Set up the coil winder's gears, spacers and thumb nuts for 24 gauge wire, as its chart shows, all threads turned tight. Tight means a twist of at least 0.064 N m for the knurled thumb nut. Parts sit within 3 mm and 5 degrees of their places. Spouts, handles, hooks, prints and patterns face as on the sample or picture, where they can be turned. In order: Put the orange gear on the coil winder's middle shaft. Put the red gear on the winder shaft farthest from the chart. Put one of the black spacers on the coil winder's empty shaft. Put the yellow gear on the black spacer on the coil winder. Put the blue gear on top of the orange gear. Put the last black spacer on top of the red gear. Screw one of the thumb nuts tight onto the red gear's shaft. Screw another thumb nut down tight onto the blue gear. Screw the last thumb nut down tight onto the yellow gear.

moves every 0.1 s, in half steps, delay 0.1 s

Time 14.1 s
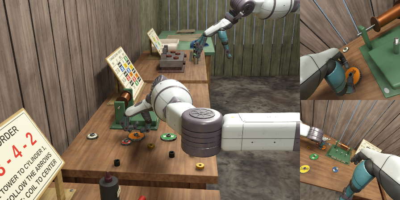C520 R573580611499600501406499533119t521486652i530630654m506630655e707534641 L479656563495600500600505496016t524468634i525416635m508446593e532601448

L500520500i501505500
L500512500t501498500i501505500
Li501505500
Lt501498500i500500499
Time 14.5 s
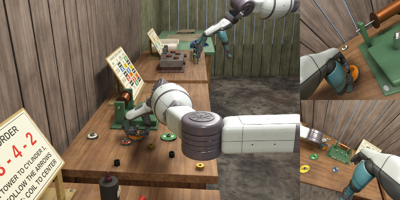C520 R573580611499600501406499533119t521486652i530630654m506630655e707534641 L479659563495600501600505496010t524464633i526421636m508446593e532602448

Lt500497500i500499499
hold
Lt500497500
hold
Lt500497500
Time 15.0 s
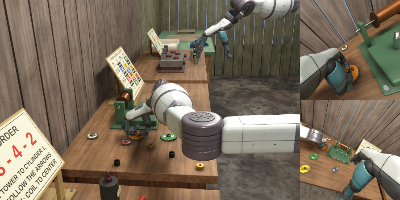C520 R573580611499600501406499533119t521486652i530630654m506630655e707534641 L479659563495600501600505496006t524459632i526420635m508446593e532602448

Lt500498501
Lt500498501i500500501
Lt500503500
Lt501495497i501508497m500500498
Lt502486493i503516492m500501496
Lt503479490i504520489
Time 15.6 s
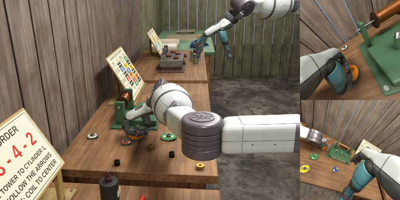C520 R573580611499600501406499533119t521486652i530630654m506630655e707534641 L479660563495600501600505496003t525458631i527423634m508447590e532602448

Lt502481491m500500496
Lt503480490i503519490m500500496
L500500500m500500496
L500492500t504480490i499520490m500500496
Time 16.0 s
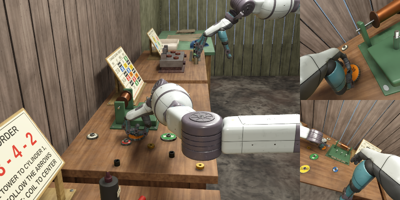C520 R573580611499600501406499533119t521486652i530630654m506630655e707534641 L479659563495600500600505496001t524457632i536424634m508447586e532602448

L498482501m500500496
L499462503
L503446508t505479488m501500496e501468508
L508430523500502500500e502460518
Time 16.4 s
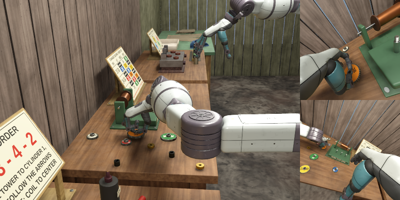C520 R573580611500600501406499533119t521486652i530630654m506630655e707534641 L479651564495600501600505496000t523457633i536425635m509447581e532599449

L511424541498504501500t506479487m500499498e504462537
L514428563498506501500e507464559
L518436580500506500500t507478487i495519488m500498499e511464572
L519450590500506500500e515470584
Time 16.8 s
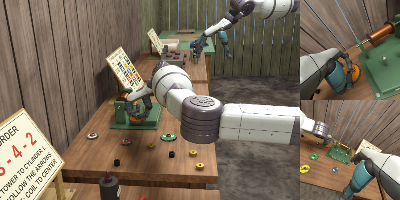C520 R573580611500600501406499533119t521486652i530630654m506630655e707533641 L482637578495600500600505492002t524457633i530424635m509445579e533591460

L521462594500506500500e518482587
L522470598501506502500t506478487i502519489e522486592
L522474598501506502500e527484594
L522478598e533488592
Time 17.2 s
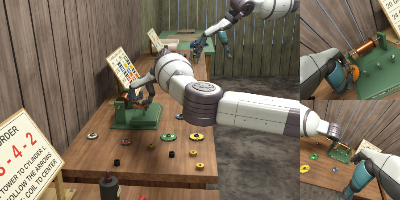C520 R573580611500600501406499533119t521486652i530630654m506630655e707534641 L487631599495600500599504487003t526457633i526424635m509444579e538587480

L523482596503504501500e535492592
L520490586503504501500e535496579
L515498571501504502500
L508508544
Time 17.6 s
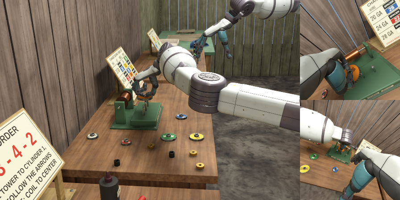C520 R573580611500600501406499533119t521486652i530630654m506630655e707534641 L490630616496600500599504485003t526457633i526424635m509444579e546586498

L505514522
L500508506
hold
hold
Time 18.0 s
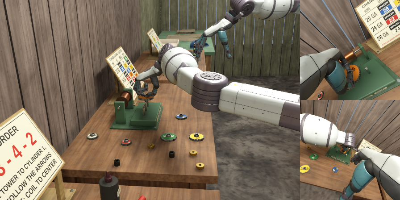C520 R573580611500600501406499533119t521486652i530630654m506630655e707534641 L490632617495600500599505485003t527457633i526424635m509444579e547588501

hold
hold
hold
hold
L497506499503502497500
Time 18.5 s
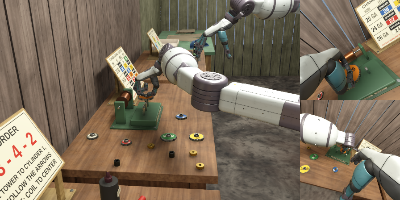C520 R573580611500600501406499533119t521486652i530630654m506630655e707534641 L491632617495600501599505485003t527457633i527424635m509444579e547588501

L496512499505504496500
L497516499503504497500
L499514498
L500516500
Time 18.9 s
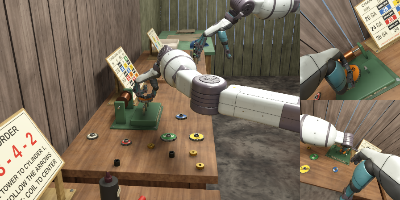C520 R573580611500600501406499533119t521486652i530630654m506630655e707534641 L490635617497600502598503483003t527457633i527424635m509444579e546590499

L500518500
L503520501
L502520499
L500520500t502478486
